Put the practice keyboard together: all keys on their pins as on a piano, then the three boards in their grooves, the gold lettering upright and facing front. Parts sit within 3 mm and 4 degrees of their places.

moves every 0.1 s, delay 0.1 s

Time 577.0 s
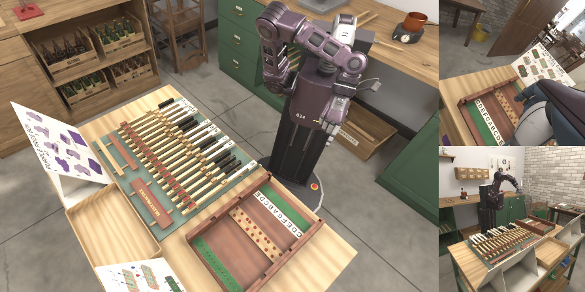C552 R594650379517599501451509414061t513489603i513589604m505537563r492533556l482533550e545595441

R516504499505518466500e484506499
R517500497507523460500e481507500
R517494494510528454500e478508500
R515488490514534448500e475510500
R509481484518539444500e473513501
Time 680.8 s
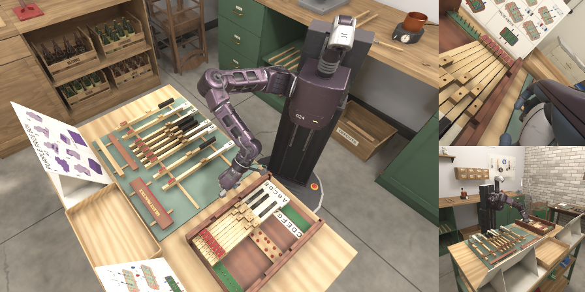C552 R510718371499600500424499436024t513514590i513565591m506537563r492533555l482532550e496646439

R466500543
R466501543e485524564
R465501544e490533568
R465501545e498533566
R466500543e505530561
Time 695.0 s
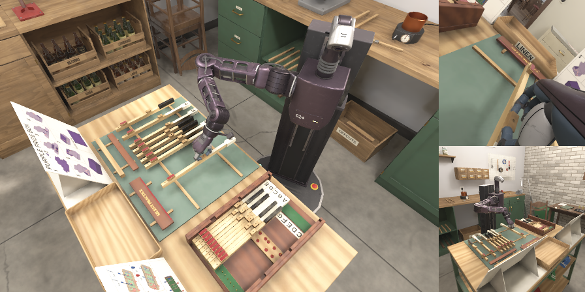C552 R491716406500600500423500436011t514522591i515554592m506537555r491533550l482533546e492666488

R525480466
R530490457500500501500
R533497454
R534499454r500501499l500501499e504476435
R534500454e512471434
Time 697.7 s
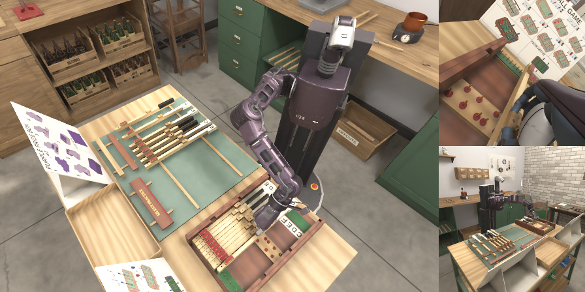C552 R545721330498600499424498435011t514522591i515554592m506538554r492535548l482535544e529651398

R499499501501500500500
R496499502502500500500
R496499503
R498500503501500499500
R499503502501500499500
R500506501501500499500
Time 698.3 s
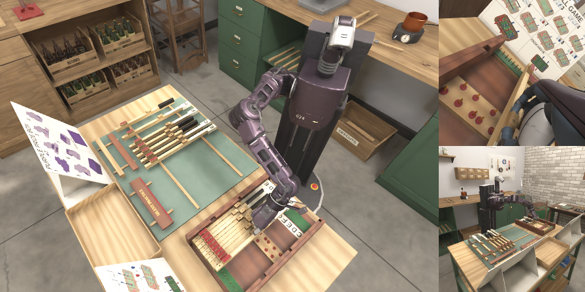C552 R543721331499600502424501435011t514522591i515554592m506538554r492535548l482535544e527652399

R501508500
R502509500
R502510501499500501500
R502509501498500502500
R502505501
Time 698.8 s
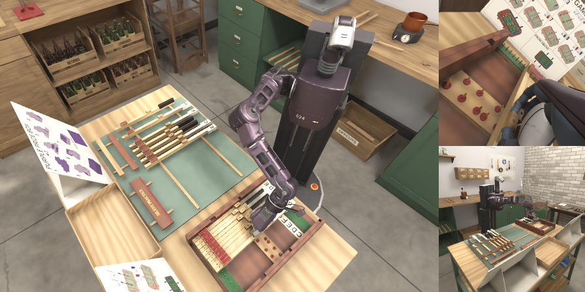C552 R543727331499600501424500435011t514522591i515554592m506538554r492535548l482535544e528655398

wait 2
Rt500502499i500497499
Rt500499500i500499500
R500500500500500501500t500498500i500502500
Rt500495501i500504500e502496500
Rt499491499i499510499m500499502r500500502l500500501
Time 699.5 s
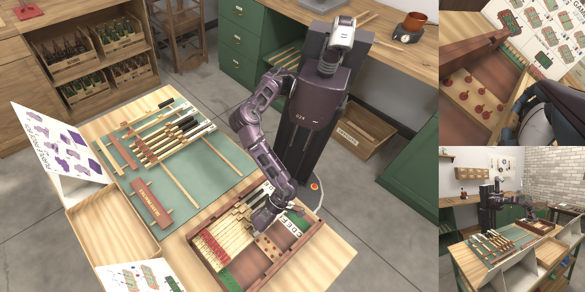C552 R543727331498600501424499435015t514520591i514556592m506538554r492535548l482535544e528655398

Rt499493499m500499504r500499504l500498502
Rt499497499i499505499m500499506l500499502
Rt500501500r500500503l501498503
Rm500500504r500500503
Rt500501500r500500502l501499502
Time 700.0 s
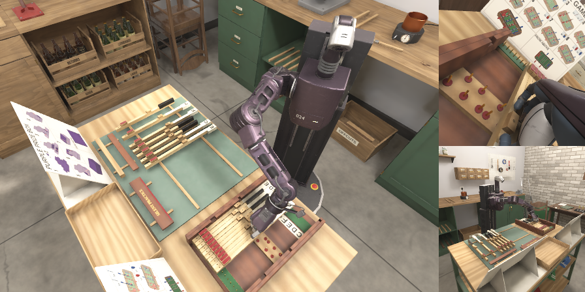C552 R543727331498600501424499435024t513514591i513564591m506536561r492534553l482533548e528654398

R501494501r500500502
R501486501l500500501
R497479507l500500501
R488477517
R479481527l500500501
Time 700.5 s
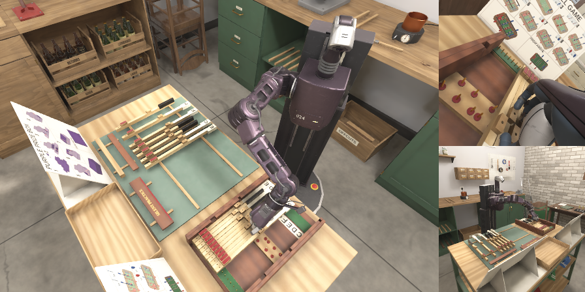C552 R541720334497600501424498435023t513515590i513564591m506536562r492534555l482532549e525649401

R471491536e468485530
R467498541e466489534
R467500542e465494538
R467500542500500499500e468496540
R467501542e470497543
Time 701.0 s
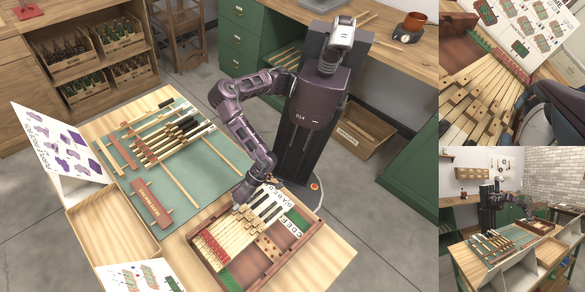C552 R521718357498600500424499435023t513515590i513564591m506536562r492534555l482532550e507644420

R467500542e473499545
R467500542e475502548
R467500542e477507552
R468500541e478516556
R467501541e482522558
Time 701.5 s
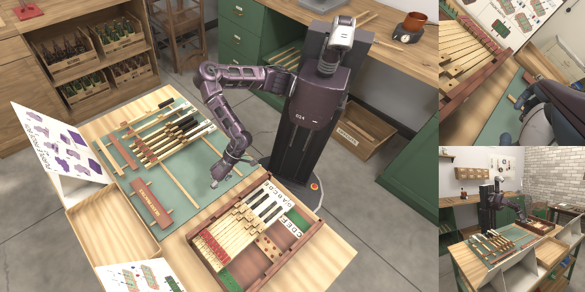C552 R503718379499600500424499435023t513515590i513564591m506536562r492534555l482532550e493647447

R466501542e486526564
R467500542e493529563
R467500542e499531563
R467500541500500499500e506530558
R466501542
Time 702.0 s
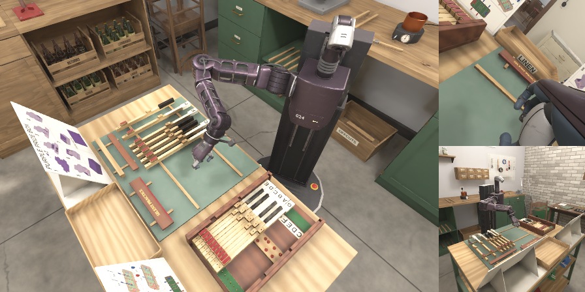C552 R486718400499600500424499435023t513515590i513564591m506536562r492534555l482532550e490662481

R467500541
R467500541
R467500541
R466500541
R467500541
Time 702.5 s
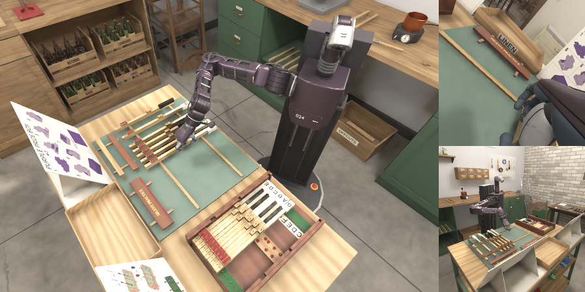C552 R468719422500600500424500435023t513515590i513564591m506536562r492534555l482532550e500675504

R467501541
R468504539
R470509536e511509512
R477514527e508508508
R488517514e504504504
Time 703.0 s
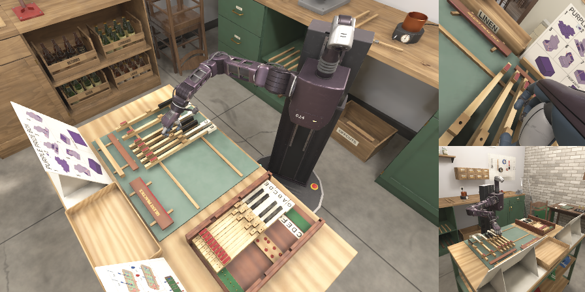C552 R452722442500600500424500435023t513515590i513564591m506536562r492534555l482532550e507680513

R497515505e501501501
Re500500500
hold
hold
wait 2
R501500497
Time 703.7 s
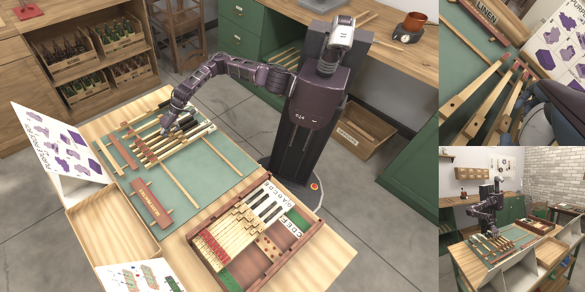C552 R451726443500600500424500435023t513515590i513564591m506536562r492534555l482532550e507680513

hold
hold
hold
R501505500500501500500t501504500i501495500
R501510500
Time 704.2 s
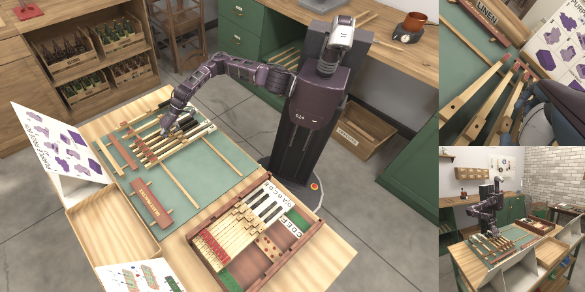C552 R451727443500600500423500436022t513515590i514563591m506536562r492534555l482532550e507680513

R500510499i500495500
R500507499t500502500i500495500
R501504499i501495500
Rt500503500i501495500
Rt500503500i500495500
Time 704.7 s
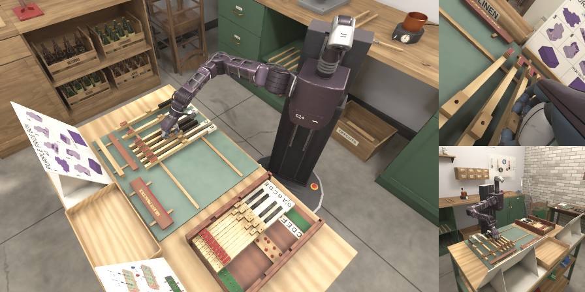C552 R451731443500600500423500436013t514520591i515554592m506536562r492534555l482532550e507680513

Rt500501500i500496500
Rt500501499i500499499
Rt501504498i501497498m500500497r500500498l500501498
Rl501500498
Rt500504499i501495499r500500498l501500498
R501498500m500500497r500500498l501500498
R501490500r500500498l500500498
R501481499m500500497r500500498l500500498
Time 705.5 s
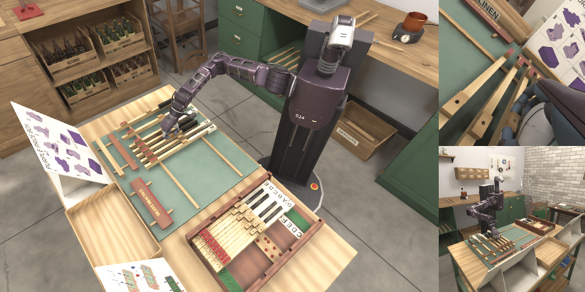C552 R451729443500600500423500436011t514522591i515554592m506537558r492534552l483533547e507680513

R502470498e500500500
R504463494i501495497m500500498r500500498l500501499e497500496
R513467482
R523477469
R529489461m500501499r500501498l500501499
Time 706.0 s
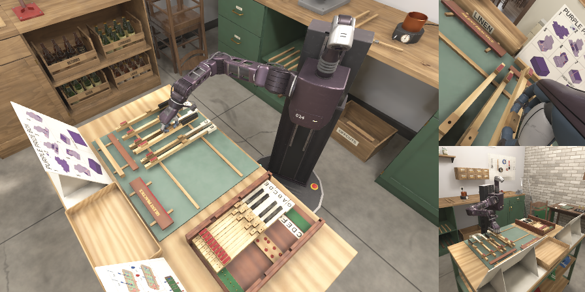C552 R454715438500600500423499436011t514522591i515554592m506537555r492534550l482534545e505678511

R532496457
R534499456
R534499456
R534499455
R534500455
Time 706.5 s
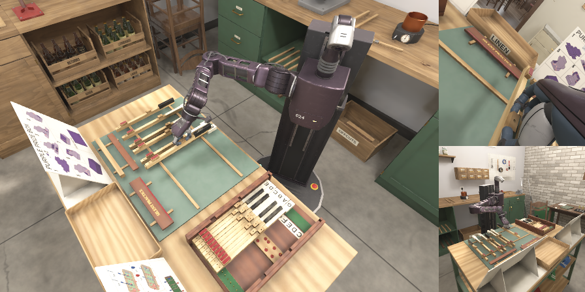C552 R472713415499600500423500436011t514522591i515554592m506538554r492535548l482534544e495669496

R534500455
R535499455e487480452
R535499455e491478446
R533499456e495480447
R533499456e500484444
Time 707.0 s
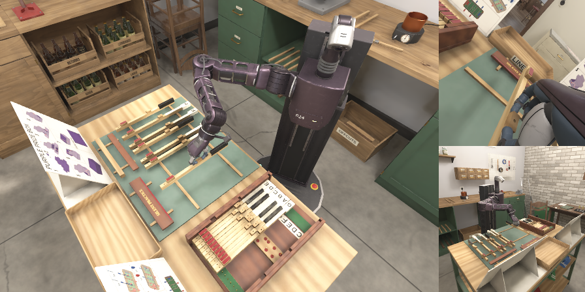C552 R491713389500600500423500436011t514522591i515555592m506538554r492535548l482534544e489658468

R534499457e504487445
R535499457e510485443
R535499456e515482444
R534499456e520481446
R534499456e525482448
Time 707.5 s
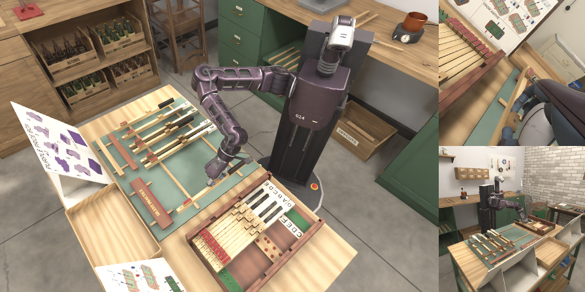C552 R509713365500600500423500436011t514522591i515555592m506538554r492535548l482534544e496649437

R534499456e527490451
R534499457e527500455
R535499457500499500500e532497457
R534499457e537494459
R534498457e539500461
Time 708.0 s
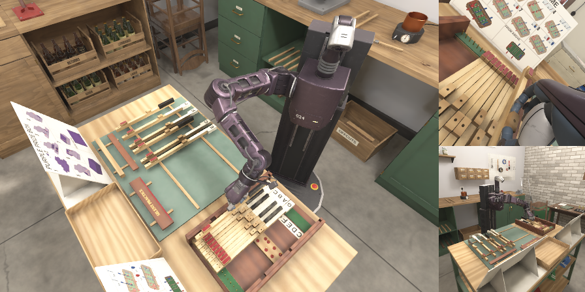C552 R525713344500600501424501436011t514522591i515555592m506538554r492535548l482534544e513646412

R534500457e538508465
R530506461
R526513468
R517518480499500501500
R507518491
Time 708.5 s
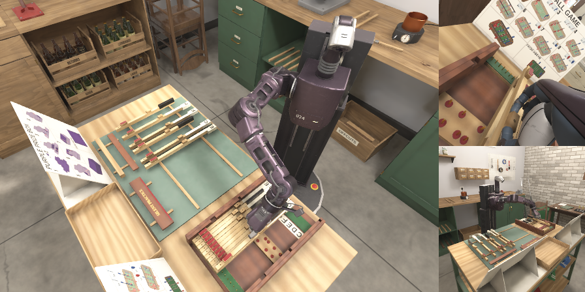C552 R541717323500600501424501435011t514522591i515554592m506538554r492535548l482534544e531653397

R501511499
hold
R501500501
hold
hold
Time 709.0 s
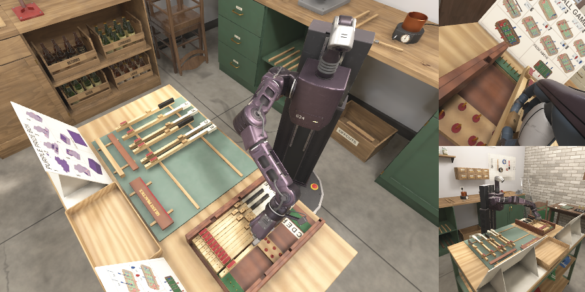C552 R542721322499600500424500436011t514522591i515555592m506538554r492535548l482534544e531656396

hold
R500499502
hold
hold
R501499501
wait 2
R500499502500501501500
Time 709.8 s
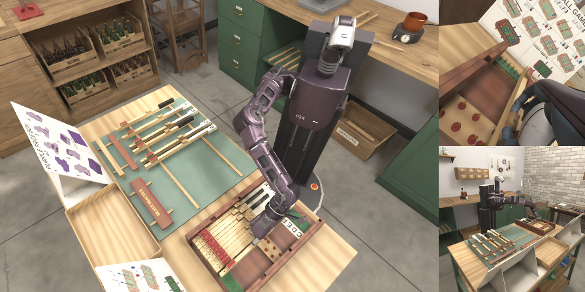C552 R542721323499600500424500435011t514522591i515555592m506538554r492535548l482534544e531655396

R499499503
R499499504501501501500
R499500503
R499503502501500499500
R500506501
